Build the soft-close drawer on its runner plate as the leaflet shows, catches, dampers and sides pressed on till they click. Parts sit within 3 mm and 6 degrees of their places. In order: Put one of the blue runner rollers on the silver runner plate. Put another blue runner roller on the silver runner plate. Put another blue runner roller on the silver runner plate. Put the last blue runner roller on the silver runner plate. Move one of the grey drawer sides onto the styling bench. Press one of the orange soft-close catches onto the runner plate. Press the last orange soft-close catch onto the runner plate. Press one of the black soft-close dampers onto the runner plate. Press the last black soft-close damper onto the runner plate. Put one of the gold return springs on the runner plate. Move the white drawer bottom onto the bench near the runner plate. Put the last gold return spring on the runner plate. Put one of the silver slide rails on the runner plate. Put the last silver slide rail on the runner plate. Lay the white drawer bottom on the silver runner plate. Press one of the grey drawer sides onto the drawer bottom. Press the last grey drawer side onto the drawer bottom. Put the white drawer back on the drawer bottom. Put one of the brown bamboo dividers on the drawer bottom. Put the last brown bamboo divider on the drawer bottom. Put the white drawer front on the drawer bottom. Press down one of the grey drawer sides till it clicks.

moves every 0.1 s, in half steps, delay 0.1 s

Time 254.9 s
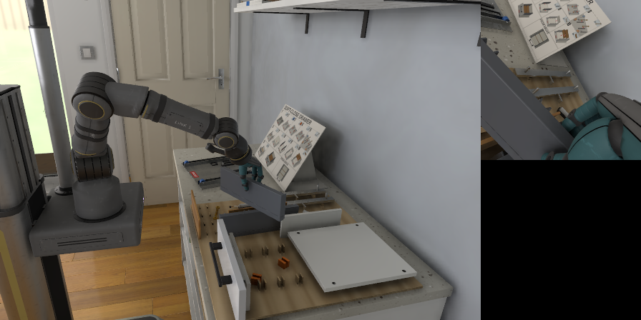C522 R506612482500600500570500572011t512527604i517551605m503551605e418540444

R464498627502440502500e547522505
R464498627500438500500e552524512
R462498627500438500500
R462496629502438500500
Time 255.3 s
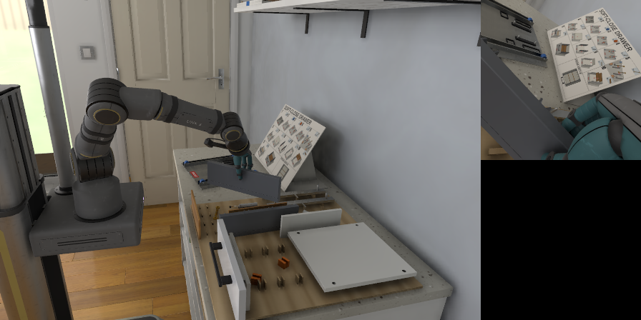C522 R501612502499600500543501590011t512527604i517551605m503551605e425544444

R461496633502440502500t500517494m501495498
R461498635502440502500
R459506637500442502500
R459516637500446502500
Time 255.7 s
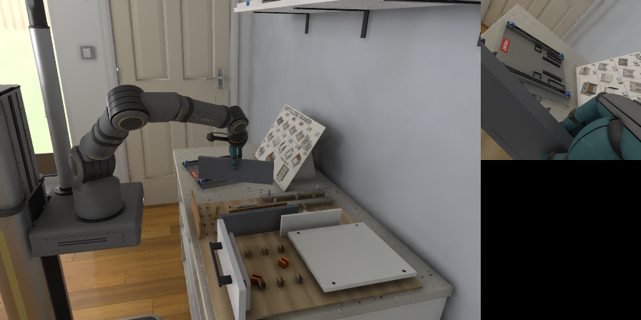C522 R495612522498600500512500599011t512527604i517551605m504551605e435548450

R462538629502452500500
R467562614502458500500
R474584587502468500500
R482596558502478500500
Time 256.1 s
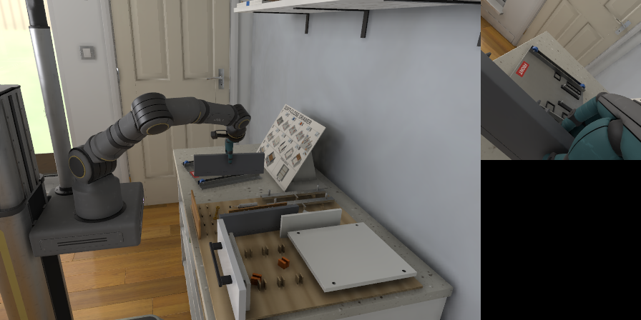C522 R489617542498600500484500599011t511528604i517550605m504552605e446554460

R489592531
R494578515500494500500
R496552504t503517494m500493497
hold
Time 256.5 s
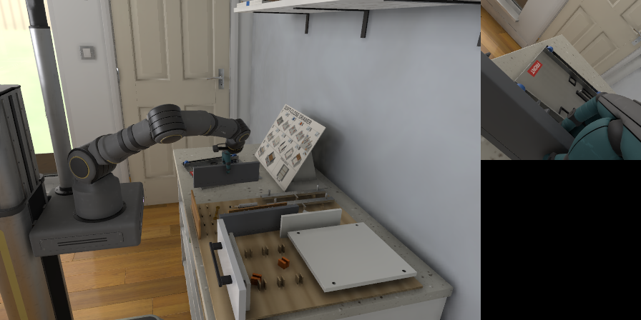C522 R487631550498600500475500597011t510528604i517550605m504552605e452562466

hold
hold
hold
hold
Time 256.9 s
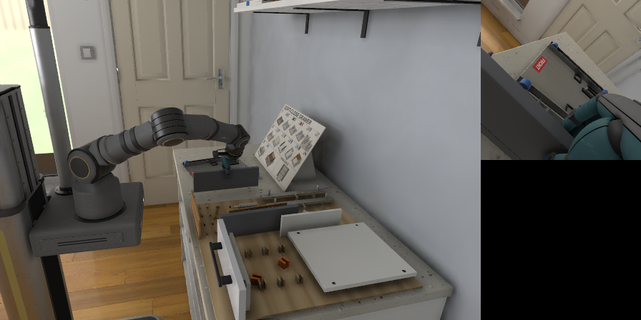C522 R487635550498600499474500597011t511528604i517550605m504552605e453564466

R500500500
R500504498502504500500
R500508498502506500500
R500510498504508498500
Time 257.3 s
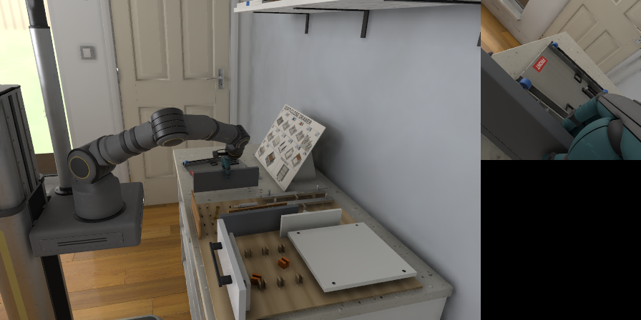C522 R487636550498600500475500597011t511528604i517550605m504552605e453564466

R500512498504508498500
R500512498502508498500
R500512498502508500500
R500512498t504517494
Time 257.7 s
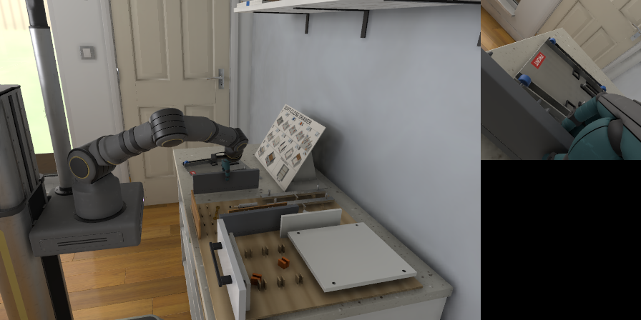C522 R487638550499600501479499598011t511527604i517550605m504552605e453564465

R498512498
R500512498
R500510498
R500510498
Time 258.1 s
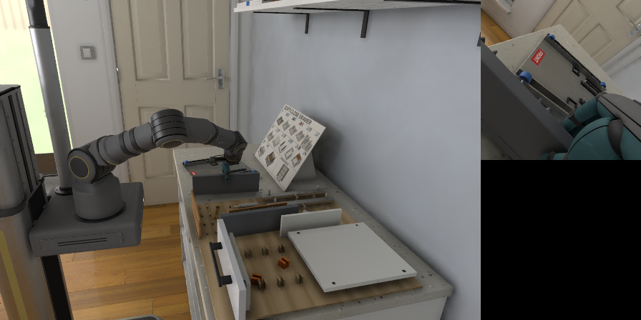C522 R487640550498600502481498598011t513527604i517551605m504551605e453565465

R500510500
R500510500
R500508500
hold
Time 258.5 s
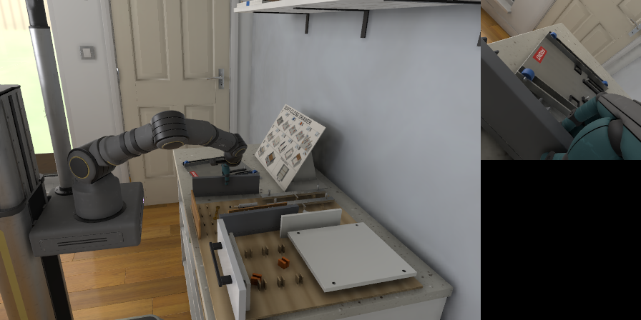C522 R487642550498600502481498598011t513527604i517551605m504551605e453566465

R500502498
R500498498
hold
hold
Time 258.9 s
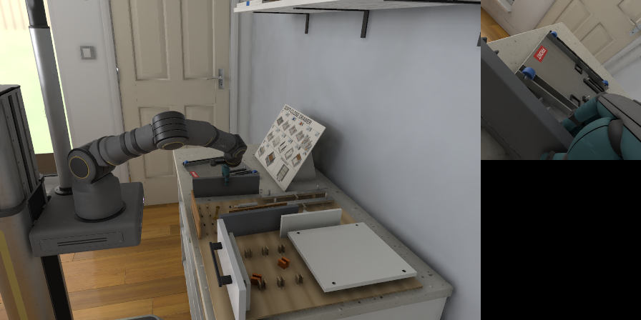C522 R487643550499600502481498598011t513527604i517551605m504551605e453566465

hold
Rt501517494i501488496m500495498
hold
Rt501516494i500489496
Rt500507498i499495498m500498499
Rt500499500i499500500m501500500
Rt500499500i499501500m500501500
Rt500498500i499502500m500502500
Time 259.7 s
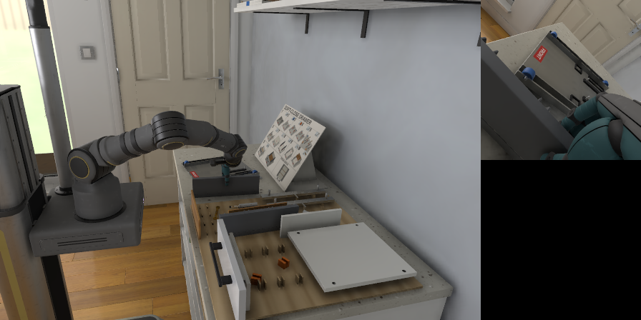C522 R487643550499600502481498598013t513526605i518552606m504552605e453566465

Rt500498500i499502500m500503500
Rt500496500i499504500m500504500
Ri500505500m500504500
hold
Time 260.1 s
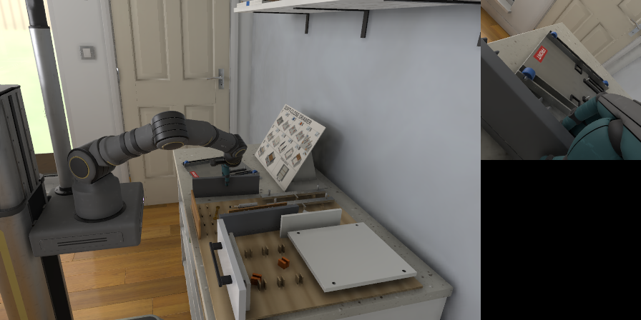C522 R487643550499600502481498598019t513523605i517555606m504555605e453566465

Ri501502500
hold
R500488500
R500470500
R500446498
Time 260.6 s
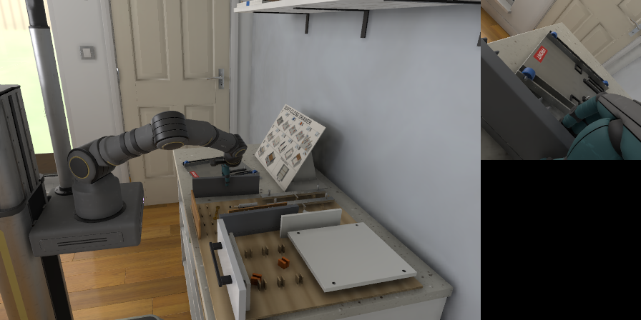C522 R487642550499600502481498598024t513521604i517558606m504557605e453566465

R500428498
R500434498
hold
hold
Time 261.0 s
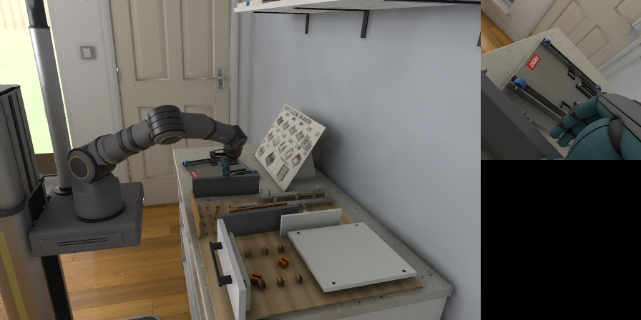C522 R486633550499600502481498598024t513521604i517558606m504557605e451561464

R500492500
hold
hold
hold
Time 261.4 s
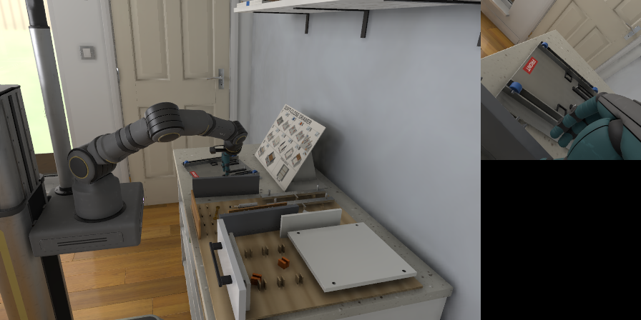C522 R486631550499600502481498598024t513521604i517558606m504557605e450560464

Rt500498500i500502500m500501500
Rt500490501i501511501m500507501
Rt500479501i502521501m500518502
Rt500472499i502524499m501524501
Rt500476497i502521497m502524499
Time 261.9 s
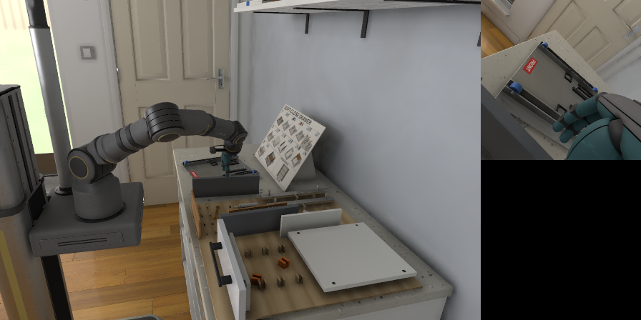C522 R486631550499600502481498598049t512509606i519572607m504568607e450560464

Rt500485497i501513497m502517498
hold
Rm500504499
hold
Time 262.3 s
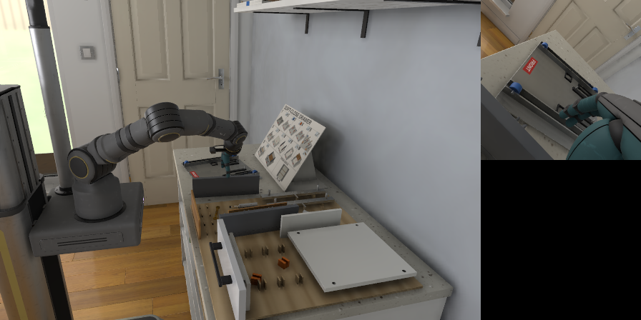C522 R486631550499600502481498598081t512490603i520589604m506589605e450560464

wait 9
R510488479500504500500t500505501i500496501m500498500
R519478454500508500500t500513502i500489501m500492500
R535474418500516500500t500517501i500484501m500488500
R546480386500522500500t500515501i500487500m500488500
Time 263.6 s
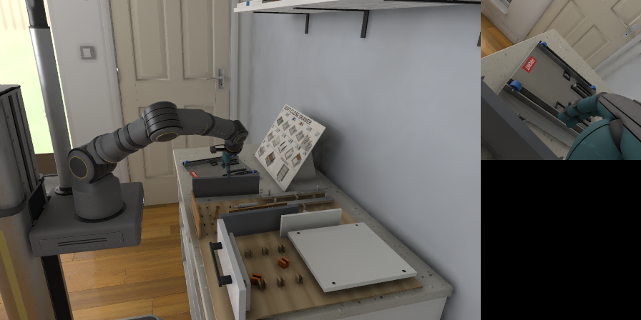C522 R488629546499600502483498599075t512496604i520582605m505585605e450559463

R555488365500530500500t500512500i500488500m500488500
R558494353498536500500t500508500i500488500m500488500
R561496346498542500500t500508500i500495500m500488500
R563498344498546500500i500495500m500495500
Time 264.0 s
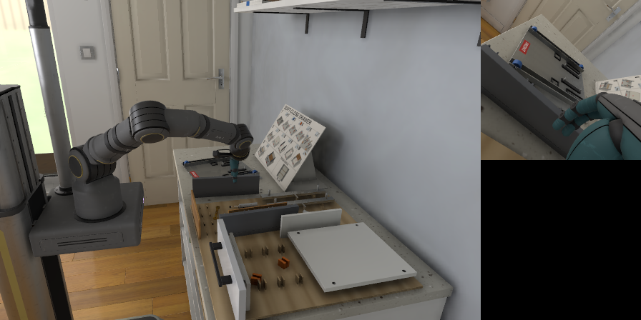C522 R496627526499600502499498600045t512511604i520566605m505570605e444557452

R563498344498550500500t500504500i500497500m500495500
R563500344498552500500t500501500i500498500m500499500
R563500344498554500500t501507499i500495499m500496499
R563500344498554500500t501500500i500499500m500499500
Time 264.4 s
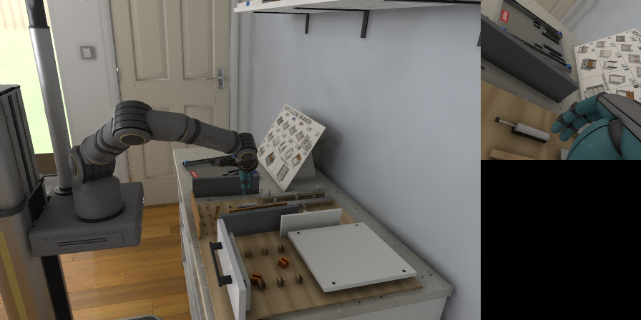C522 R506627502499600501525499597036t512515605i520563605m505565605e437555443

R563500344498554500500t501507499i500496500m500496500e474506465
R563500344498552498500t500498500i500502500m500500501
R563500342498550498500i500501500
R563502344498548498500i500502500m500501500
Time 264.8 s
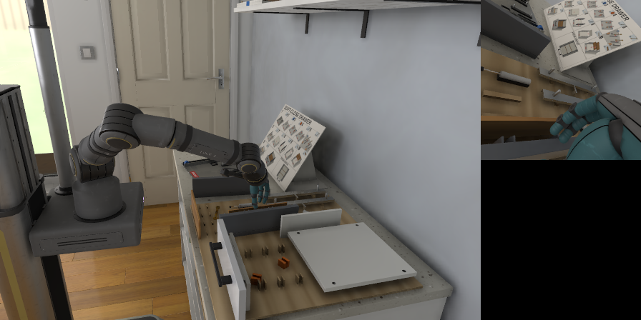C522 R516627478500600501551499586030t513519604i520561605m505562605e433556438

R563508346498544500500
R560518352498538500500
R552536371498532500500
R541554397498524500500
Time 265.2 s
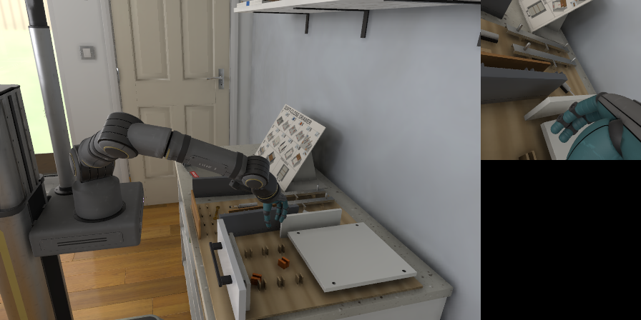C522 R525628455500600501570500572034t513516604i520562605m505563605e433560434

R527566433
R516566460498508498500
R508548483
hold
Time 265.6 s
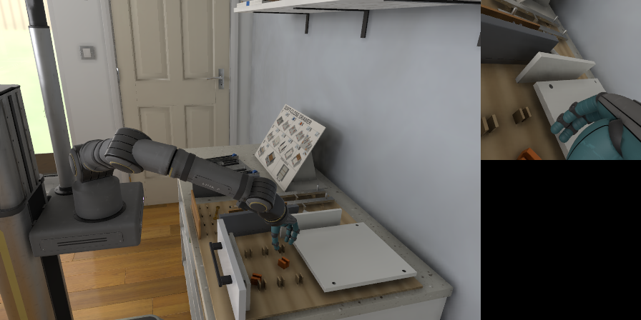C522 R529638444500600500575500566034t513516604i520562605m505563605e437568432

hold
R500502500500500500500
hold
hold
R502524502
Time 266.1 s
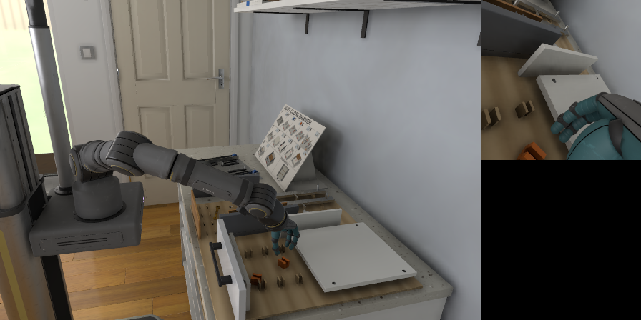C522 R530640443500600500576500565034t513516604i520562605m505563605e438570432

R506546501500498500500
R506560501
R504556502
R502538502
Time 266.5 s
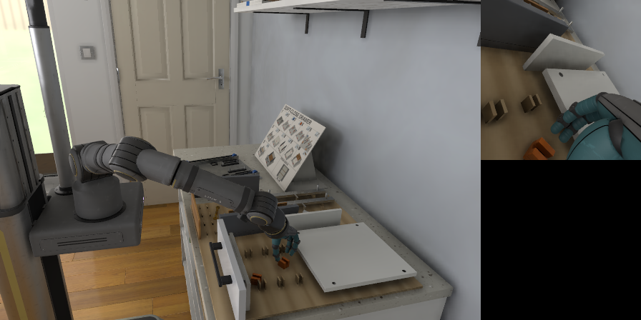C522 R530646443500600500575500566034t513516604i520562605m505563605e439573432

hold
hold
R500502500
hold
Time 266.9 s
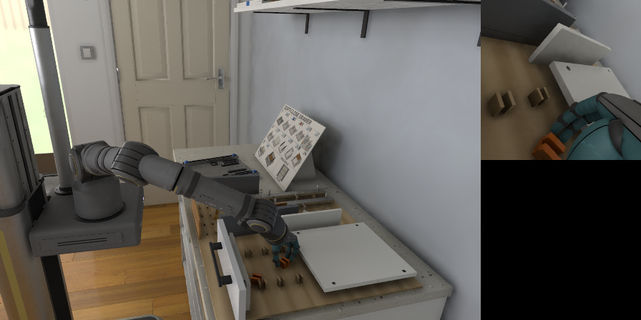C522 R531650443500600500575500566034t513516604i520562605m505563605e440576432

hold
Rt500505500i500496500m500495500
hold
Ri500496500m500495500
Rt500503500i500496500m500495500
Rt500503500i500496500m500495500
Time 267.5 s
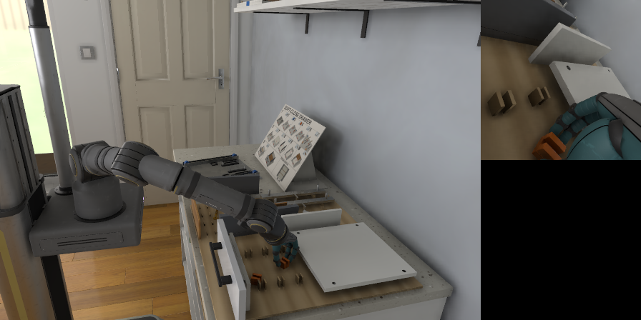C522 R531650443500600500575500566025t513520604i520559605m505558605e440576432

Ri500496500m500495500
Rt500503500i500496500m500495500
Rt500499500i500496500m500500499
Rt500503499i500499500m500498499
